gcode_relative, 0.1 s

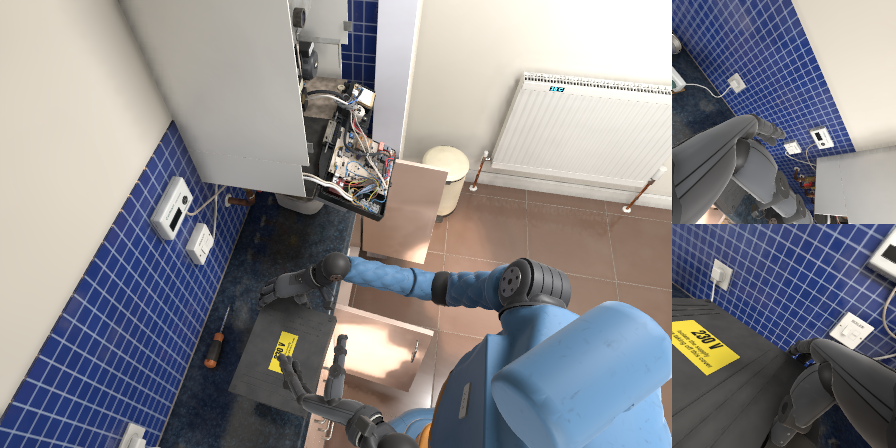R 572 -256 164, 19 17 -97, 97 13 21, 96, tips 17 -19 119, 30 117 117, 6 109 124, -18 107 121. L 414 -46 519, 38 -92 -1, -83 -35 44, 96, tips 17 13 122, 29 -106 124, 6 -107 125, -18 -107 121. Camera 297 176 1302, 14 -53 -84, -98 -21 -4

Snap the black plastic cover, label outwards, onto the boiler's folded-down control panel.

T1 G91 G1 X-5.7 Y-5.3 Z17.0 A-0.5 B-0.3 C0.5 S96.0
T1 M100 (ring) -0.1 -1.5 0.0
